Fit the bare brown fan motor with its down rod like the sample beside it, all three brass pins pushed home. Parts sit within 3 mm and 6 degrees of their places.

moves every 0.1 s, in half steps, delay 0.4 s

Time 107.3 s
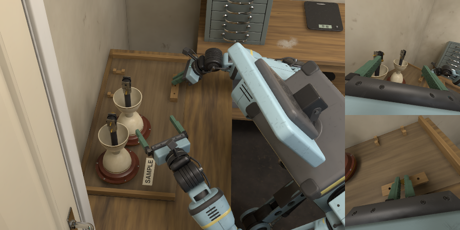C549 R502865615431570517523500597011e616834595 L484800501452497588588500548110e560840407

R500452500498500499500
R498442496496500500500
R486442485481504501500
R470446472463510500500
R456438457445516496500
R444426445431522493500
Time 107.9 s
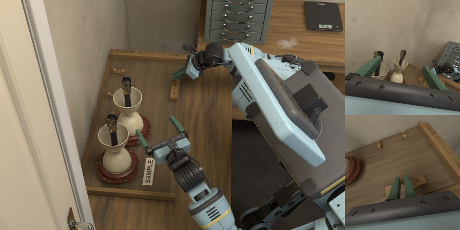C549 R502857615431571516523501597011e616832597 L484800501452497588588500548110e560840407

R440420439425524487500
R440418439423524482500
R439416438424524476500
R440416439427524470500
R441414437430524465500
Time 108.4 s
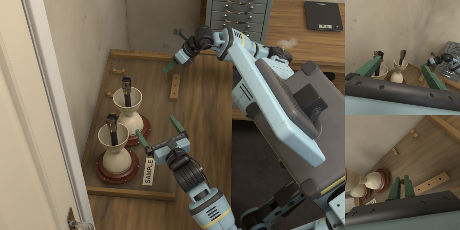C549 R491839604434574491537543582011e602828605 L484800501452497588588500548110e560840407

R442414440432522462500
R446418442436520459500
R450426446443518459500
R463442460460512468500
R476464477475506479500
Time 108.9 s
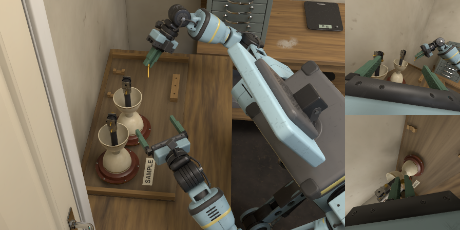C549 R475816587447571453567569529011e573818612 L484800501452497587588500548110e560840407

R490484490488504489500
hold
hold
hold
hold
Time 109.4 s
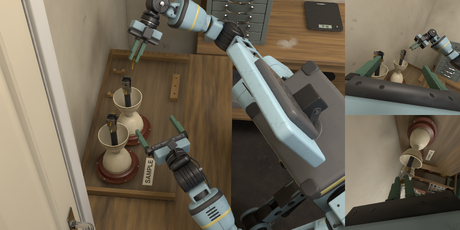C549 R465801576460562432586552496011e555804612 L484800501452497588588500548110e560840407

hold
R496508502
R492518502
R488530498502502501500
R484536491
R488530489503502499500
R493518489
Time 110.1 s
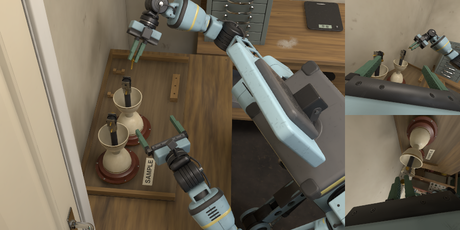C549 R464802576460561432586550495011e554804612 L485799501452497588588500548110e560840407

R495508488
R497502485
R498500483
R498500483
R498498483
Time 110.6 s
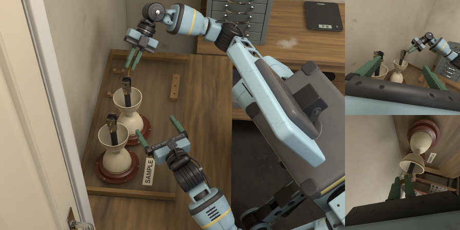C549 R461809574459563433586550495011e554804612 L484800501452497588588500548110e560840407

R498500483
R499502481
R499502481
R498502483
R498502483
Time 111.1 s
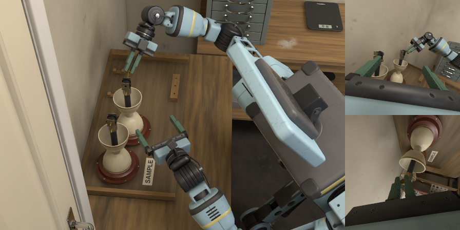C549 R460808570459562433586550494011e554804612 L485799501452497588588500548110e560840407

R497502480
R497502480
R499502486
R499502490
hold
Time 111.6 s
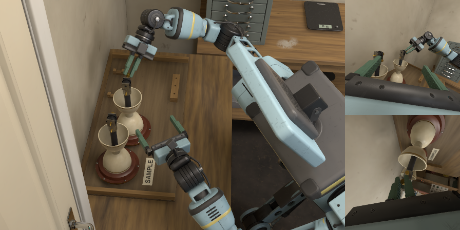C549 R460808565459562433586550494011e553803611 L485800501452497588588500548110e560840407

hold
hold
R500502500500500500520
hold
hold
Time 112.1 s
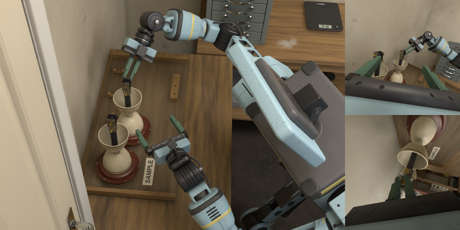C549 R459808562459562433586550494011e552803611 L485799501452497588588500548110e560840407

hold
R502496505
R505492516
R509486533e511498504
R516478553
R521470569500500500538
